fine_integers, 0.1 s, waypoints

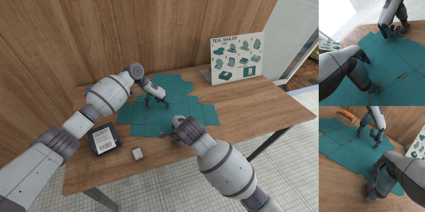R 586 -67 799, 1 0 -100, 100 2 1, 4, tips 24 23 133, 29 40 104, 8 55 92. L 762 37 820, 2 -2 -100, 4 100 -2, 59, tips 20 -5 153, 19 -114 154, 8 -55 91. Base. Head 2 48. Camera 188 3 1450, 67 3 -74, 4 -100 0
58618,-6708,79904,21971,22389,155,370,2413,2319,13340,2860,3993,10356,844,5464,9249,76211,3715,82016,652,31177,-286,5887,1964,-515,15283,1899,-11423,15372,842,-5460,9067,0,0,0,409,8314

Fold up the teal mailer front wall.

59923,-6692,79461,21872,22347,281,358,2413,2344,13395,2871,3988,10366,842,5464,9239,75930,3868,80459,761,31313,329,4383,2139,-702,15330,2117,-10794,15480,845,-5464,8998,-4,37,3,459,8277
